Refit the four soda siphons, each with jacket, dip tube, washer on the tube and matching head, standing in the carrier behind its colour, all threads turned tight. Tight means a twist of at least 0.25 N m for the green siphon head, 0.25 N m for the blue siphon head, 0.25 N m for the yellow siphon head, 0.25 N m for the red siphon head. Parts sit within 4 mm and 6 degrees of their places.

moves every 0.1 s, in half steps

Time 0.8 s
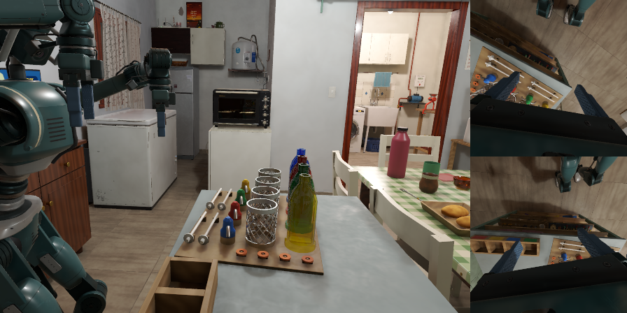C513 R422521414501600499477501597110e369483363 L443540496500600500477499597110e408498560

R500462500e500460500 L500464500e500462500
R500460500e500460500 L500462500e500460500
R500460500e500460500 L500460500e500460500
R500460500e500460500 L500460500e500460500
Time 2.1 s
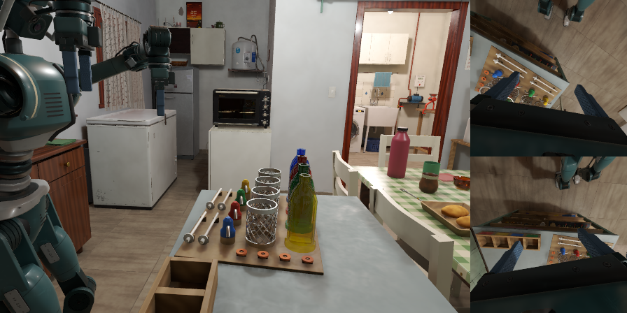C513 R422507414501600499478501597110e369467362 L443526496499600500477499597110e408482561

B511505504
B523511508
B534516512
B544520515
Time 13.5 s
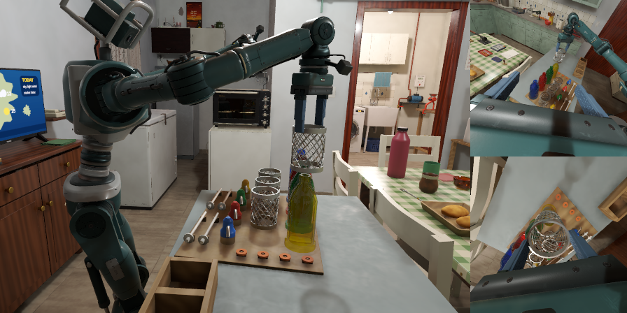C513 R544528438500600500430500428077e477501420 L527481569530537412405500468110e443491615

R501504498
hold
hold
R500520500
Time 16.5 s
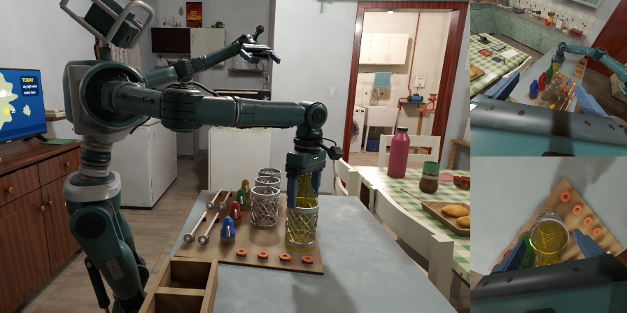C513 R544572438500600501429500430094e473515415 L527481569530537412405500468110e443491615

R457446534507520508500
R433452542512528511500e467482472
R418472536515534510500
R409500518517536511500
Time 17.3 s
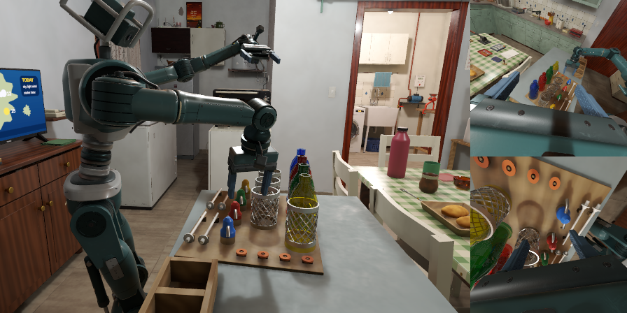C513 R507572442493596526404501472075e446510398 L527481569530537412405500468110e442491616

R402548476520536506460e387486470
R402548476521536504460e386490481
R404546477521536502460
R406544476520534501500
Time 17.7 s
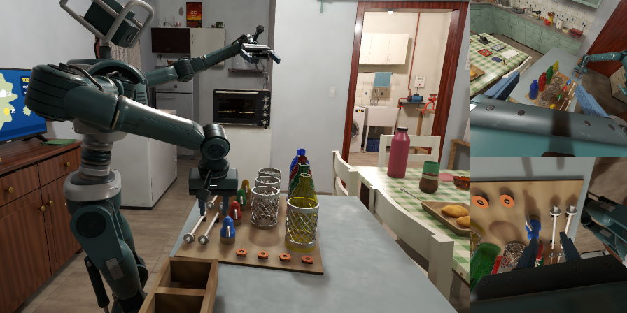C513 R485583436500591542400501499039e421507393 L527481569530537412405500468110e442491616

R415540478516532499500
R436532485513524500500e426494509
R456522488509516500500e451502508
R479512493504508500500e475502505
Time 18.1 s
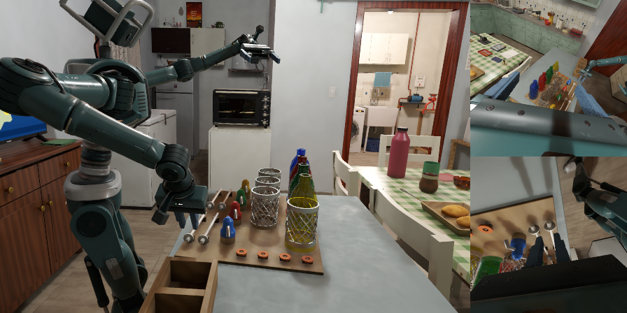C513 R473589433508587549401500516021e405505394 L527481569530537412405500468110e442491616

R493504496
R498500499
hold
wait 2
R499512497
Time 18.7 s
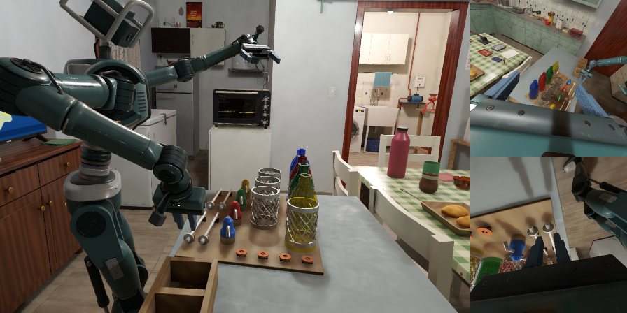C513 R472589432508587549401500516021e404505394 L527481569530537412405500468110e442491616

R497524494500502500500
R497532494
R497536496500502500500
R499532502
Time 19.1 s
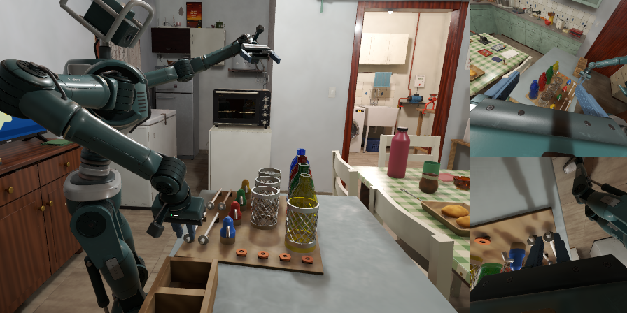C513 R472595431508587549401500517021e406506394 L527481569530538412405500468110e442491616

R501524507
R501516507e505510498
R501510503500500500478
hold
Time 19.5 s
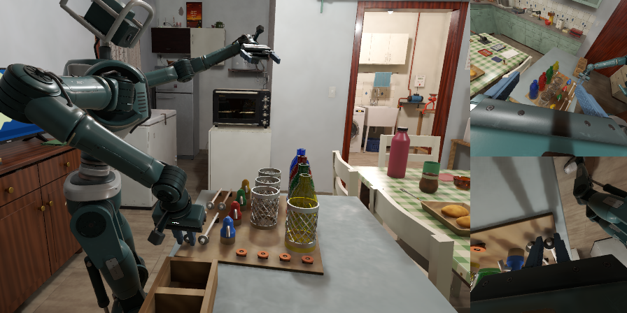C513 R472600432509587549402500517018e408508393 L527481569530537412405500468110e442491616

hold
hold
R502496501
R502482501
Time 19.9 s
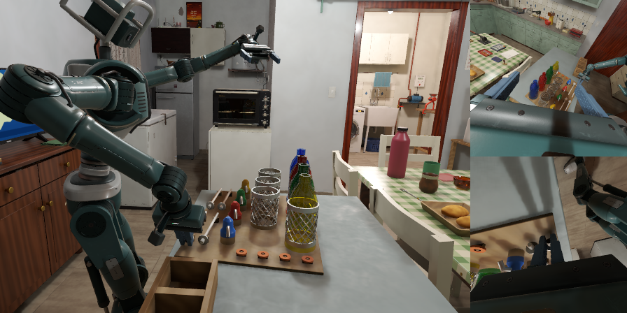C513 R472599432509587549402500517008e408508393 L527481569530537412405500468110e442491616

R504462500496496500500
R518440500484478501500
R538422497471458503500e539482495
R554414496462444500500e562494494
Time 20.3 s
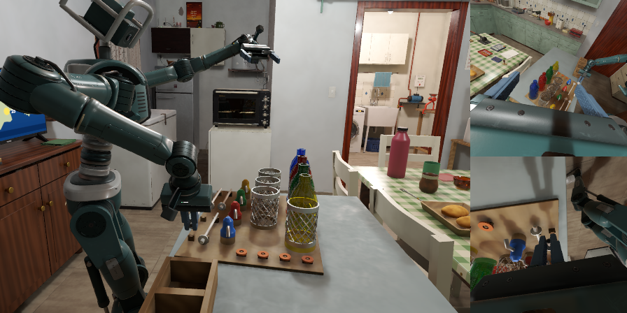C513 R476587432501592539400500501008e411504393 L527481569530537412405500468110e442491616

R565410493454436494500e574502496
R570408491452432488500e573506498
R573406493453432482500e572512501
R579404496456432477500e566516503
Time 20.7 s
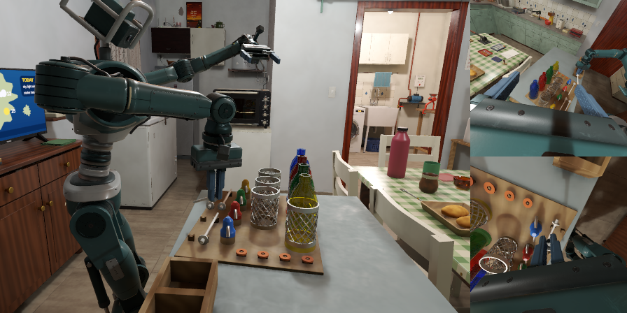C513 R491566431499600504412501453008e426505393 L527482569530538412405500468110e442491616

R583402496459432470500
R582404498464432465500
R585402502468432461500
R586400504475432458500
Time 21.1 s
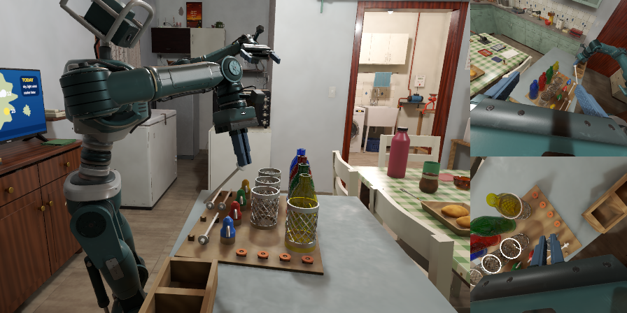C513 R509545431528594483447501415008e436507395 L527481569530537412405500468110e442491616

R586400509479432453500
R584398512487432451500
R583398514492432451500
R586402518499432450500
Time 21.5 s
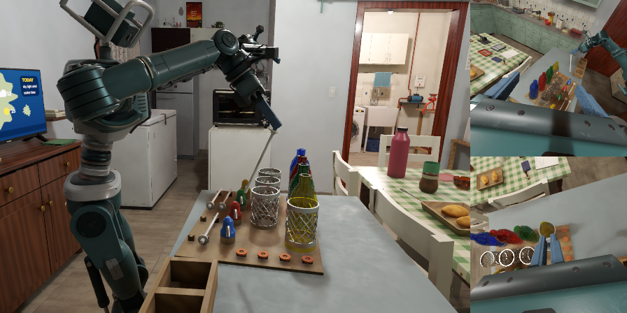C513 R525525433561579494490501401008e435507394 L527481569530537412405500468110e442491616

R588410521505434451500
R578430518509444457500
R561454514510460469500
R535476507507478483500
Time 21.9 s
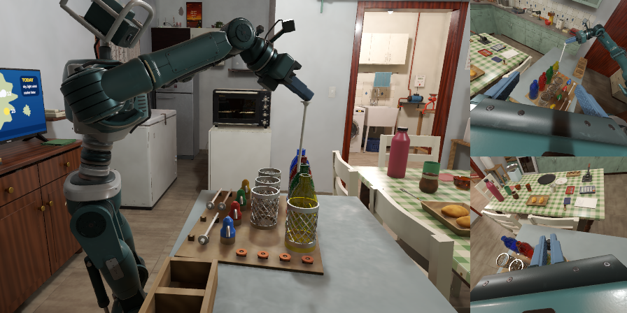C513 R544506438579552532537500407008e437508395 L527481569530538412405500468110e442491616

hold
hold
R500502500
hold
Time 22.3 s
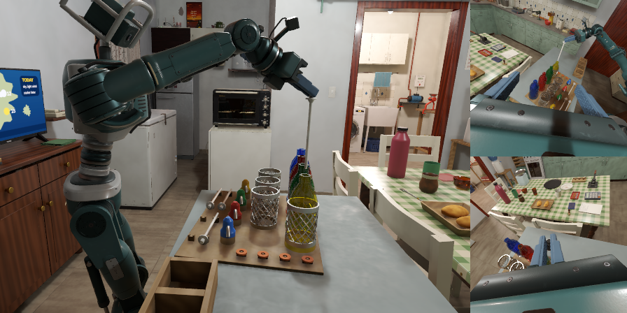C513 R545505438579550535540500408008e438508395 L527481569530537412405500468110e442491616

hold
hold
hold
R499510497
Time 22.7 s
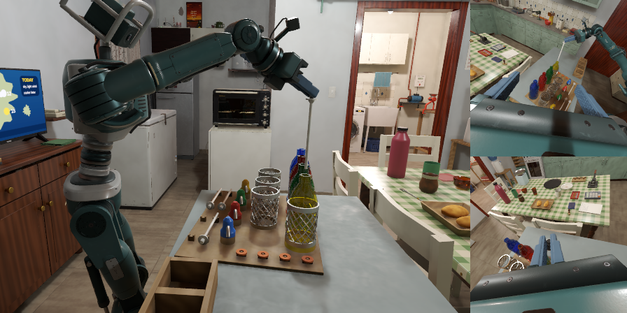C513 R546506438579550535540500408008e438508395 L527481569530537412405500468110e442491616

R498520495e491508495
R498534495
R499546497
R500570500
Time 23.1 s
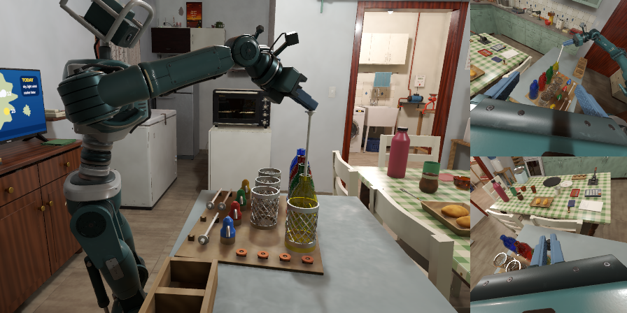C513 R545515437579550535540500408008e435509394 L527481569530537412405500468110e442491616

R500590500
R498600499
R498604499
R498600499
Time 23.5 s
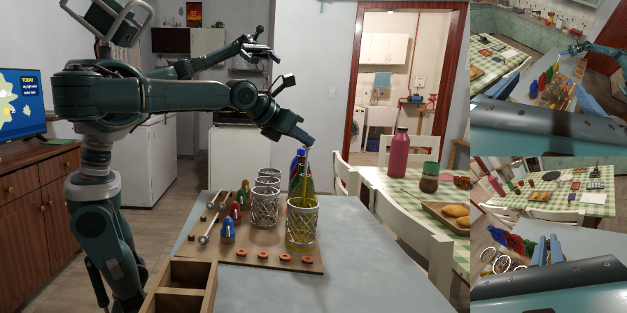C513 R545537437579550535540500408008e431508394 L527481569530537412405500468110e442491616

R497588501502500501500
R497568501
R500548500500500500500e509508500
R500530500
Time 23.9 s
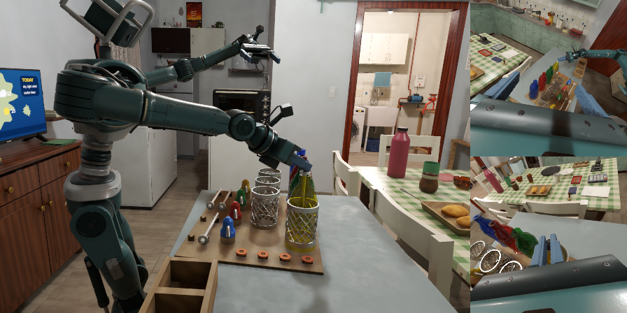C513 R545550437579550535540500408008e432508394 L527481569530538412405500468110e442491616

R500514500
hold
hold
hold
R500502500500500500513
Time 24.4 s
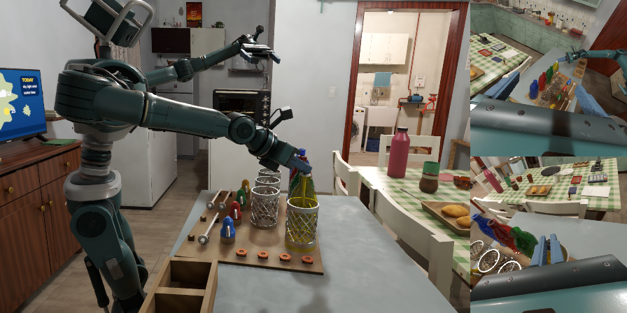C513 R545551437579550535540500408008e433508394 L527481569530537412405500468110e442491616

hold
hold
hold
R495492497499500502500
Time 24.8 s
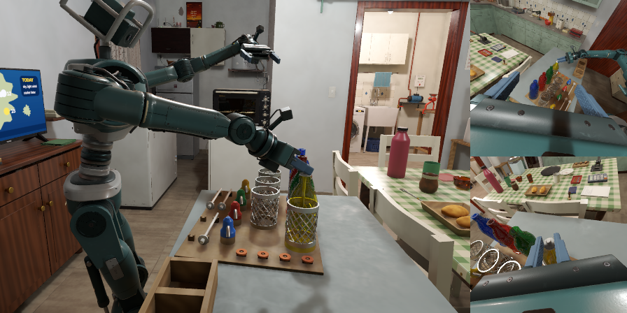C513 R545551437579550535540500408021e433508394 L527481569530537412405500468110e442491616

R488478494499502502500
R471492487495508513516
R449532480489518535500
R433568472485528551500
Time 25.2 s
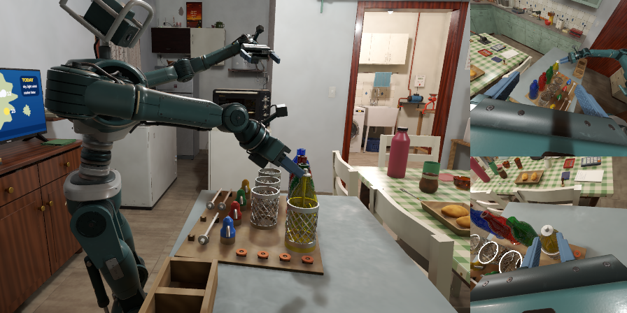C513 R537554434572565524531501405036e429507393 L527481569530537412405500468110e442491616

R423592466484534561500
R416604467487538568500
R412604470492538571500
R415598473495536570500
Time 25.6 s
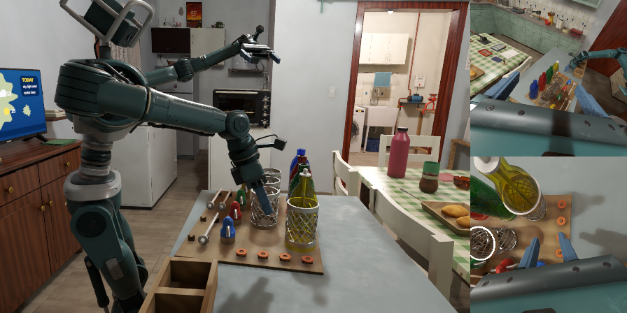C513 R519576426535594502503501400037e433505394 L527481569530537412405500468110e442491616

R419590478500534565500
R434572484503528551500
R455546490505518534500
R476524494503510520500
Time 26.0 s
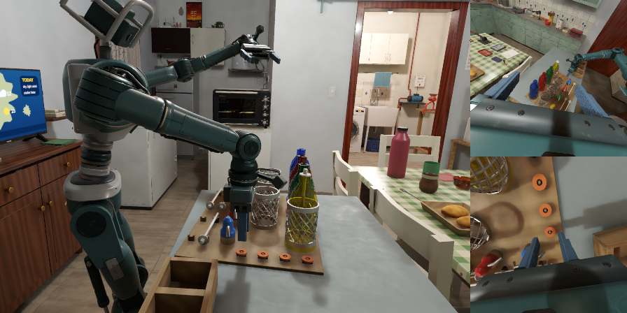C513 R506590423502600500484500401037e441508396 L527481569530538412405500468110e442491616

hold
R497502501
hold
hold
hold
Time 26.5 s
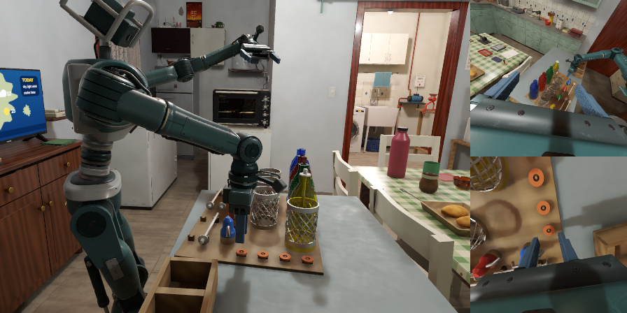C513 R506590423500600500483500401037e442508396 L527481569530537412405500468110e442491616

R501512498
R501526498
R501538498
R502542501
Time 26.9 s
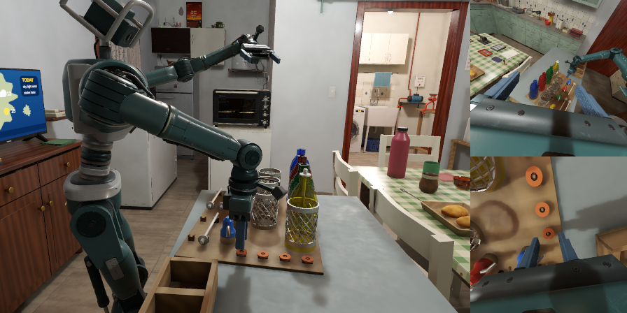C513 R506594423500600500484500401037e443509397 L527481569530537412405500468110e442491616

R502534501
R500520500500500500482
R500508500
R500502500
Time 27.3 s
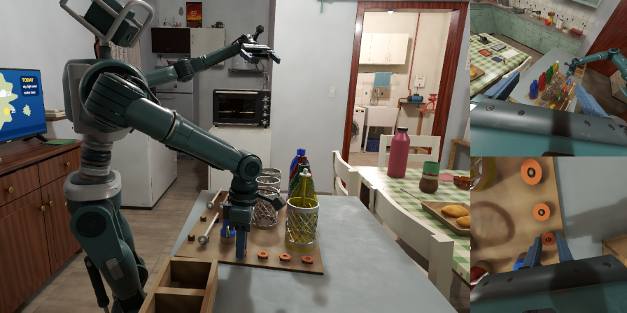C513 R506601423500600500484500401026e445510397 L527481569530537412405500468110e442491616

hold
R502496501
R510472503500498500500
R521444507500496500490
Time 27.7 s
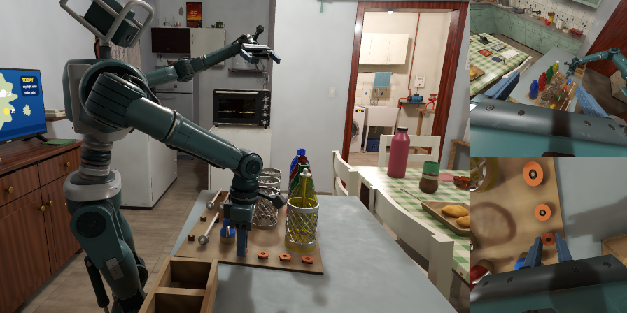C513 R506600423500600500484500401026e445510397 L527481569530538412405500468110e442491616

R540418514500492500500
R559406522500488500500
R570400525500486500500
R570402525500486500500
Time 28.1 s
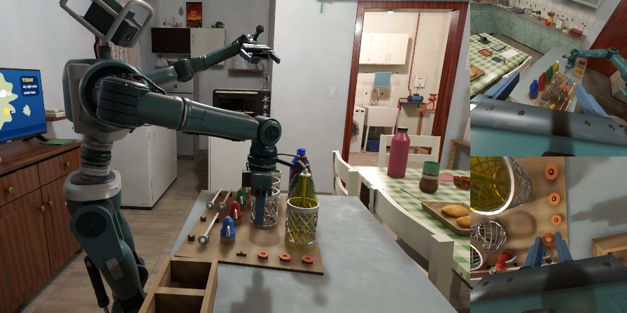C513 R518578427500600500492500400026e450511399 L527481569530537412405500468110e442491616

R571398524498486499500
R569400523498486499500
R570400525500486500500e570494543 Le501500498
R568404524500486500500
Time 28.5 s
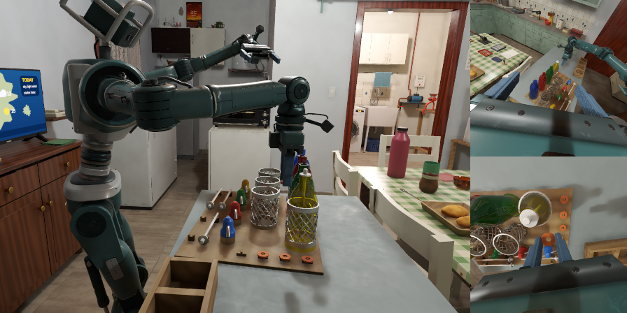C513 R531559432500600500501500400026e464512407 L527481569530538412405500468110e442491616

R566416521498488499500
R555438520498492499500
R534466513
R512490504498498499500
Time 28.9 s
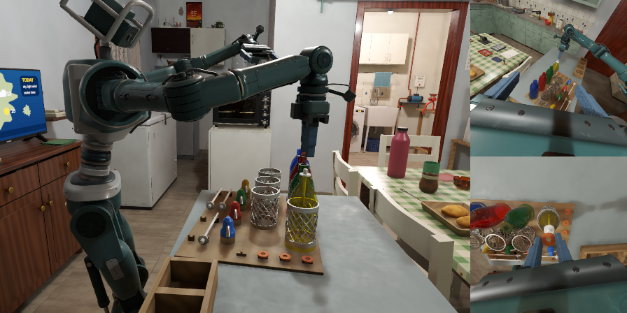C513 R544542438500600500509500400026e476509418 L528481569530537412405500468110e442491616

hold
hold
hold
hold
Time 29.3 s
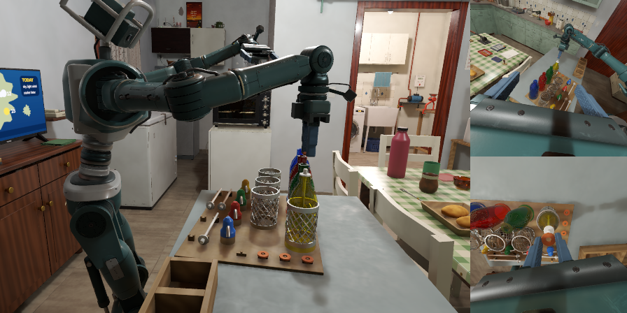C513 R545542437500600500510500400026e476509418 L527481569530537412405500468110e442491616

R500508500
R498516499
R496528498
R495536497
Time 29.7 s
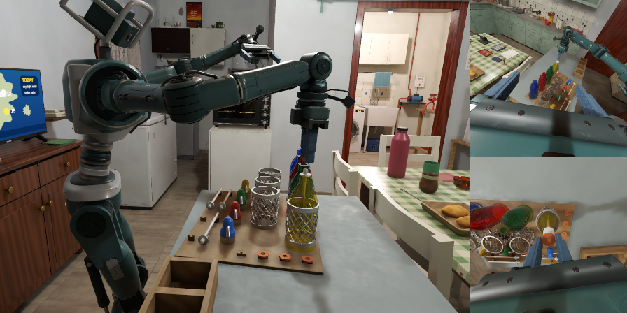C513 R544547437500600499510499400026e475510417 L527481569530537412405500468110e442491616

R496532500503500499500
R497526501
R500522500500500500500
R500520500
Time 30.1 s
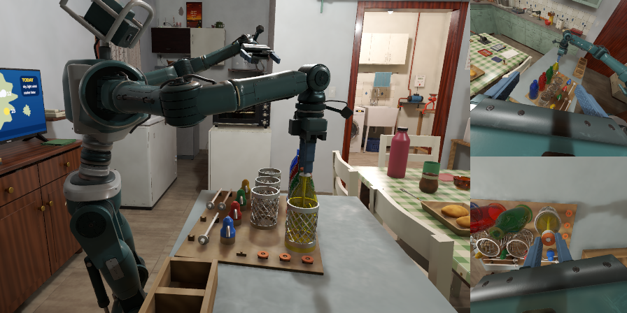C513 R544553437500600500510500400026e474512415 L527481569530537412405500468110e442491616

R500514500
R500510500
hold
hold
hold
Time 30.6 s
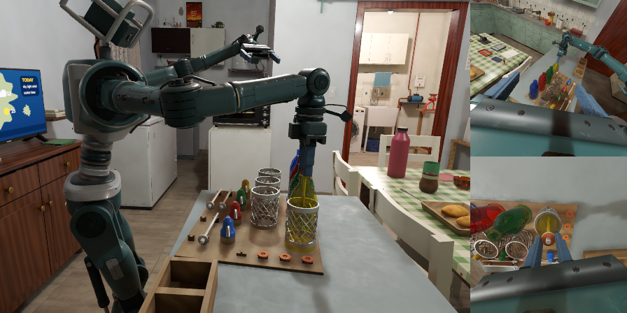C513 R544554437500600500510500400026e473512415 L527481569530537412405500468110e442491616

R500502500500500500510
hold
hold
hold
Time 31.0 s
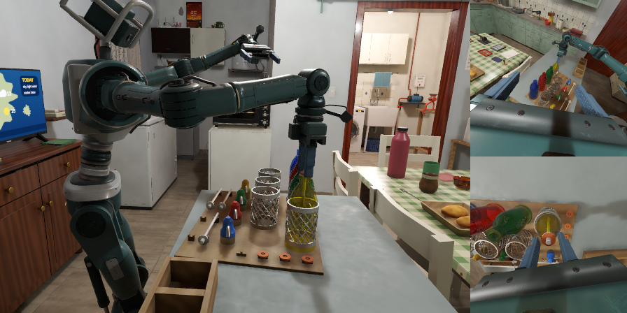C513 R544554437500600500510500400036e473513415 L527481569530537412405500468110e442491616

R499490502
R498472504500498500500
R486466522500488500504
R467472550500474500500
